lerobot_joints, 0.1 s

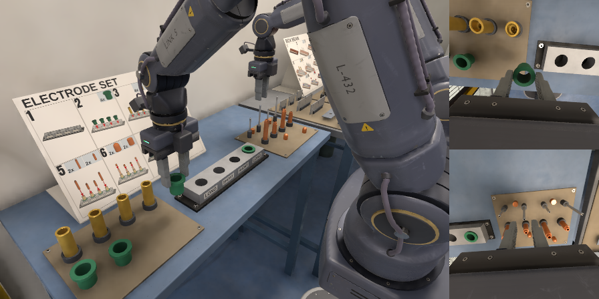R joints -10 38 -7 77 -17 67 11, 549 -206 141, 0 0 -100, 0 -100 0, 26. L joints 7 24 3 101 -26 56 11, 454 278 110, 1 0 -100, 0 -100 0, 41. Torso joints 528. Base. Camera 73 574 448, 55 -67 -50, -77 -64 0
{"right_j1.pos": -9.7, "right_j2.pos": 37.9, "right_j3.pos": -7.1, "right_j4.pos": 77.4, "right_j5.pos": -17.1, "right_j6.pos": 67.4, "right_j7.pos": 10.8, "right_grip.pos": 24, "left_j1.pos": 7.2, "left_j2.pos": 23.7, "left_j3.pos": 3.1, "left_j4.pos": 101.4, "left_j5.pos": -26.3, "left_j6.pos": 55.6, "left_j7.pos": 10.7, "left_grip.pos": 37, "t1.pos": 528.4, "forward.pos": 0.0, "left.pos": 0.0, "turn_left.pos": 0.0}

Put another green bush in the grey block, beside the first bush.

{"right_j1.pos": -9.7, "right_j2.pos": 37.8, "right_j3.pos": -7.1, "right_j4.pos": 77.4, "right_j5.pos": -17.0, "right_j6.pos": 67.4, "right_j7.pos": 10.8, "right_grip.pos": 24, "left_j1.pos": 1.2, "left_j2.pos": 25.3, "left_j3.pos": 4.2, "left_j4.pos": 101.8, "left_j5.pos": -26.6, "left_j6.pos": 56.4, "left_j7.pos": 18.1, "left_grip.pos": 25, "t1.pos": 528.4, "forward.pos": 0.0, "left.pos": 0.1, "turn_left.pos": 0.0}
